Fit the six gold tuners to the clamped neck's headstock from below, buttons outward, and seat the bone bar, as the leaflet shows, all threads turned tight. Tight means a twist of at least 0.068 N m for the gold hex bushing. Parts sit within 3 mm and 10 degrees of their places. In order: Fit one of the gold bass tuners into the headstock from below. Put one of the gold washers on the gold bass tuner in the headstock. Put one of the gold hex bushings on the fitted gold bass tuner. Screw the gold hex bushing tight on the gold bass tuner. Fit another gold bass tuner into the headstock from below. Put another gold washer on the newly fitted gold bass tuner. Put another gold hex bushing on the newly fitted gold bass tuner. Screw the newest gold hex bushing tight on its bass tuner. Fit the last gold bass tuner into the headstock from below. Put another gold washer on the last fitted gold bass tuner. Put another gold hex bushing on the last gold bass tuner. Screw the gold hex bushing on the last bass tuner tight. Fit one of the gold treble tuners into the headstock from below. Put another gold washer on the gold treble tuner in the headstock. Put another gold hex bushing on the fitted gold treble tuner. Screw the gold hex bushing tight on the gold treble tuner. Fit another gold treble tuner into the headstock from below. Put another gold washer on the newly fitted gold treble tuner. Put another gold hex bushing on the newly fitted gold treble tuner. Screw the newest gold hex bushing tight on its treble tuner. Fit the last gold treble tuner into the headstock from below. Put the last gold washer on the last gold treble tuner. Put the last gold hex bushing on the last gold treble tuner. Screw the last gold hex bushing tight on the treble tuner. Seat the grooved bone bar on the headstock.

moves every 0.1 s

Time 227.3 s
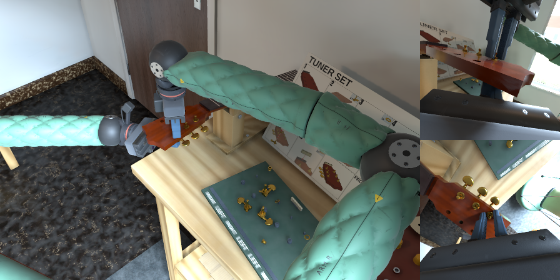C546 R477678430501600500522500402016e574624350 L477688431590484461460500408000e306677424

R500500499500443500500
R500501498499442500500e501520507
R500500498500442500500
R501500498500443500500
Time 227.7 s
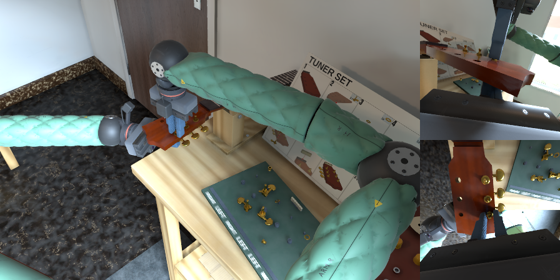C546 R477678431500600500586500450016e575631352 L477688431590484461460500408000e306677424

R500500498500441500500e500517505
R500500499500453500500
R500500499500474500500
hold
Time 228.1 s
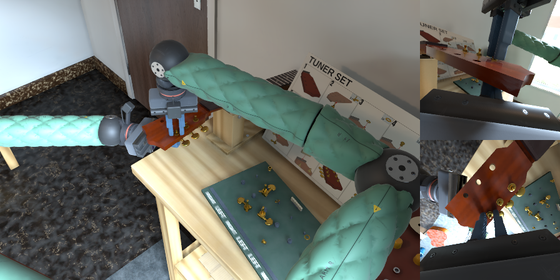C546 R477678431500600500599500511016e575635353 L477688431590484461460500408000e306678424

hold
R500500498500500500484
hold
hold
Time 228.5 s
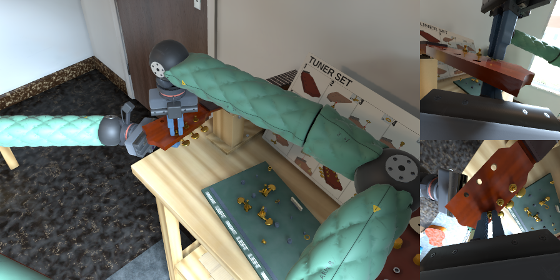C546 R477678431500600500599500513010e575635353 L477688430590484461460500408000e306678424

hold
R501500498500503500500
R501500498500520500500
R501500498500541500500e498491499
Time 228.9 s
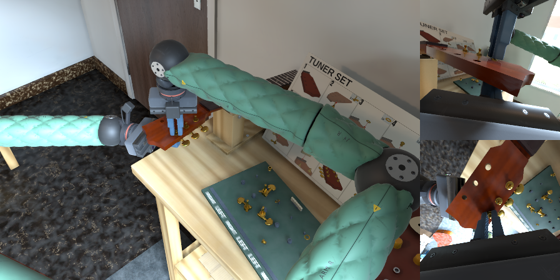C546 R476678431500600500600500494009e575635353 L477688431590484461460500408000e306678424

R501500498500553500500
R501500498500557500500
R501500498500557499500e496486499
R501500498500556499500
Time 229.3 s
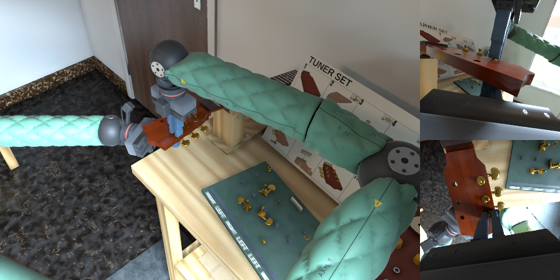C546 R476678431500600500566500425009e575629352 L477688431590484461460500408000e306677424

R501500498500557499500
R501500498500557500500e495485498
R501500498500557500500
R501500498500556499500
